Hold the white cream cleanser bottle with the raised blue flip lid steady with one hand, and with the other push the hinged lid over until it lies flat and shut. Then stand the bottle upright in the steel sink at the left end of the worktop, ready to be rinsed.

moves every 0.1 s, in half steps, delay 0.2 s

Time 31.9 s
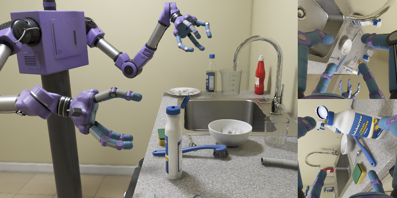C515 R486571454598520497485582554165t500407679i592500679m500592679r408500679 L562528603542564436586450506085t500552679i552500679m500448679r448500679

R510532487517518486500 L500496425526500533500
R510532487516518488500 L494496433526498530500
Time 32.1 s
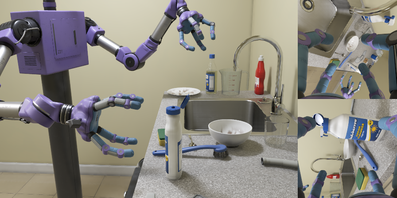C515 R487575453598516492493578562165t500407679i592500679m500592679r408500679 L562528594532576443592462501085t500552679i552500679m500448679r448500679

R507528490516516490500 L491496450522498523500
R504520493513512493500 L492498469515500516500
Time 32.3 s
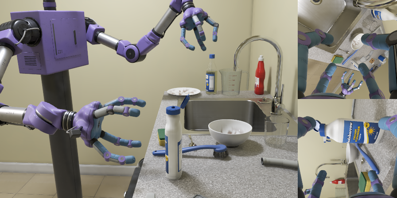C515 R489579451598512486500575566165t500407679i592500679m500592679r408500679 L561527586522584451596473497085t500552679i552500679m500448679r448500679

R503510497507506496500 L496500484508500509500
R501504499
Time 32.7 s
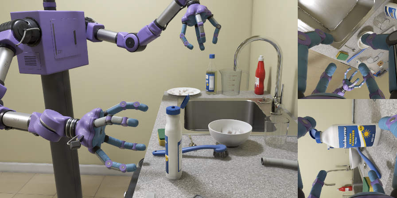C515 R489581450598509482507570571165t500407679i592500679m500592679r408500679 L559527582515589458598481495085t500552679i552500679m500448679r448500679

hold
hold
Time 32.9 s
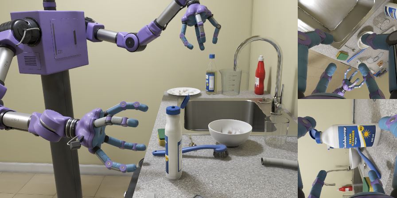C515 R489581450598509482507570571165t500407679i592500679m500592679r408500679 L559527582516589458598481495085t500552679i552500679m500448679r448500679

R516506499t500507500i495500500m500495500r505500500
R534512495
R560520490499502499500i495500500m500495500r505500500
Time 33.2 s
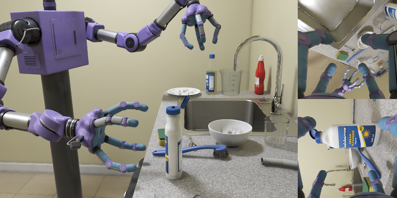C515 R489581450598509482507570571165t500407679i592500679m500592679r408500679 L559527582516589457598481496085t500552679i552500679m500448679r448500679

R574524487i495500500m500495500r505500500
R582522487i495500500m500495500r505500500
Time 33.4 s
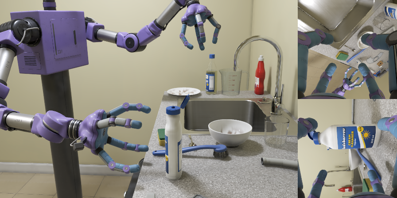C515 R496584449598509482507571570155t500414679i588500679m500588679r412500679 L559527582516589457598481496085t500552679i552500679m500448679r448500679

R579516487t500501500i495500500m500495500r505500500
R565510490t500502500i495500500m500495500r505500500
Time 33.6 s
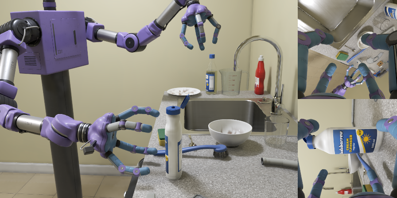C515 R502586448598508481507571570152t500414679i586500679m500586679r414500679 L559527582516589458598481496085t500552679i552500679m500448679r448500679

R545506492t500503500i495500500m500495500r505500500
R523502495t500504500i495500500m500495500r505500500
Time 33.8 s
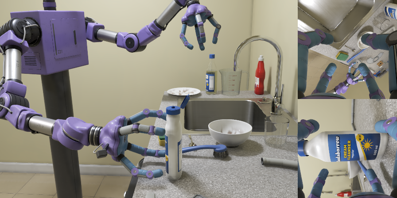C515 R511587447598508482507571570149t500414679i583500679m500583679r417500679 L559527582516589458598481496085t500552679i552500679m500448679r448500679

R509500497t500504500i495500500m500495500r505500500
Rt500504500i495500500m500495500r505500500
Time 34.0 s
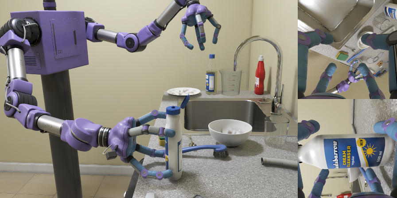C515 R515587446598508481508571570144t500416679i580500679m500580679r420500679 L560527582516589458598481496085t500552679i552500679m500448679r448500679

Rt500504500i495500500m500495500r505500500
Rt500504500i495500500m500495500r505500500
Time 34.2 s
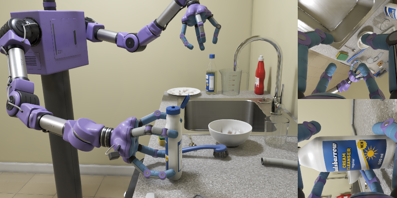C515 R515587446598508481508571570139t500419679i577500679m500578679r423500679 L559527582516589457598481496085t500552679i552500679m500448679r448500679

Rt500504500i495500500m500495500r505500500
Rt500504500i495500500m500495500r505500500
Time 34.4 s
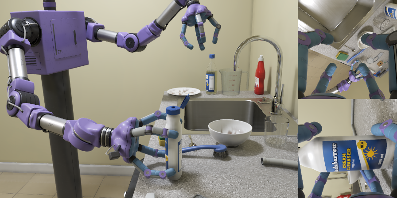C515 R515587446598508481508571570134t500421679i575500679m500575679r425500679 L560527582516589457598481496085t500552679i552500679m500448679r448500679

Rt500505500i495500500m500495500r505500500
Rt500505500i499500500m500495500r505500500
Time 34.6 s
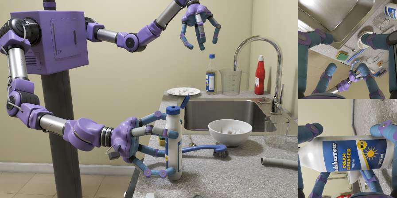C515 R515587446598508481508571570128t500424679i572500679m500572679r428500679 L560527582516589457598481496085t500552679i552500679m500448679r448500679

Rt500505500i501500500m500495500r505500500
Rt500505500i501500500m500495500r505500500
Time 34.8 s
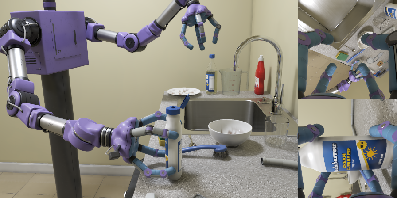C515 R515587445598508481508571570123t500427679i571500679m500569679r431500679 L559527582516589457598481496085t500552679i552500679m500448679r448500679

Rt500505500m500495500r505500500
Rt500499500m501500500r505500500
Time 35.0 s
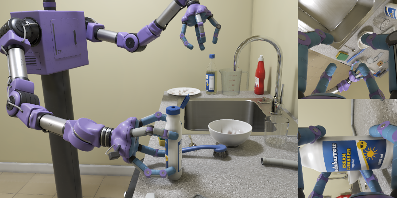C515 R515587446598508481508571570115t500430679i572500679m500566679r436500679 L560527582516589457598481496085t500552679i552500679m500448679r448500679

Rt500499500m500501500r505500500
Rt500505499i493500499m500493499r506500499
Rt500514498i481500498m500481497r516500497
Rt500522496i470500495m500470493r527499493
Rt500523496i470501494m501470492r530499492
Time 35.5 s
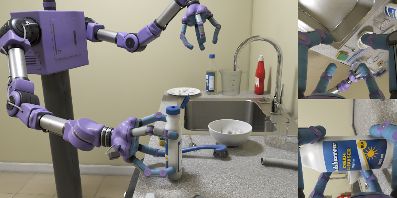C515 R515587446598508481508571570114t500431679i571499679m500565679r438500679 L560527582516589457598481496085t500552679i552500679m500448679r448500679

Ri473504494m504472493r528497492
Rm507474493r526494492
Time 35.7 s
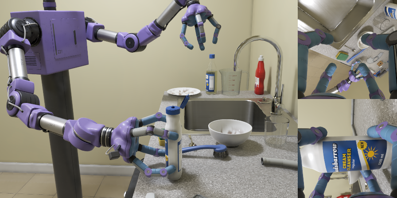C515 R515587446598508481508571570106t500434678i565497678m496560678r441503678 L560527582516589457598481496085t500552679i552500679m500448679r448500679

Ri477508495r524492493
Rm509475494r524491493
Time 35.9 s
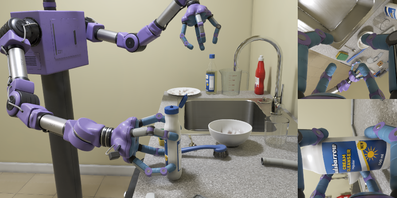C515 R515587446598509481508571570103t500436678i563495678m495559677r443504678 L560527582516589457598481496085t500552679i552500679m500448679r448500679

R500498500i476509495r524490493
R500484500
R499464501i476511495m510475494r524488493
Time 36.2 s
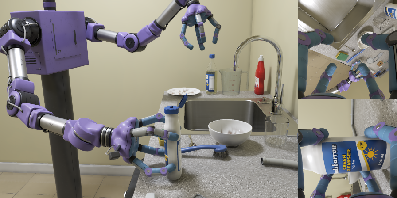C515 R515587446598509481508571570103t500436678i563496678m496559677r443504678 L560527582516589457598481496085t500552679i552500679m500448679r448500679

R500432506499498499500
R501414518499496499500i475512494m510473493r523486493
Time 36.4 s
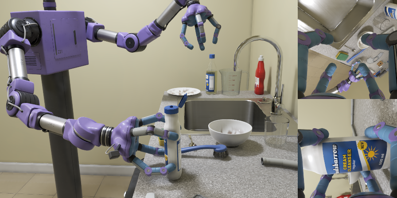C515 R515585446598509481507571570103t500436678i564496678m497559678r444505678 L560527582516589457598481496085t500552679i552500679m500448679r448500679

R506420547497492500500r523485493
R510440574497486500500i475513494r523484493
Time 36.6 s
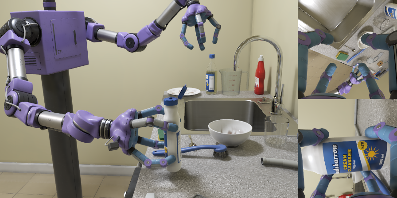C515 R515576447598508482507571570103t500436678i564496678m497559678r444505678 L560527582516589457598481496085t500552679i552500679m500448679r448500679

R512466594494484500500
R515486602494482500500i475514494m512473493r523482493
